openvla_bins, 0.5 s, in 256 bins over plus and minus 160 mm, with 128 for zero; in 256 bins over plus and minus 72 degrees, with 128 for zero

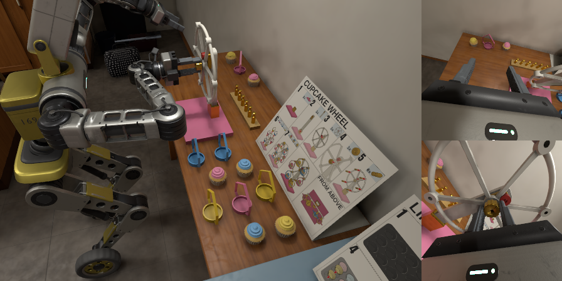R -48 -267 1010, 96 -20 19, 3 -61 -79, 32. L -132 -475 1160, 75 20 63, 33 70 -63, 70. Base. Camera 768, 0 -72 -70

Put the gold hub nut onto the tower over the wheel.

128 128 128 224 109 147 51 128 128 128 128 128 128 162 128 128 128
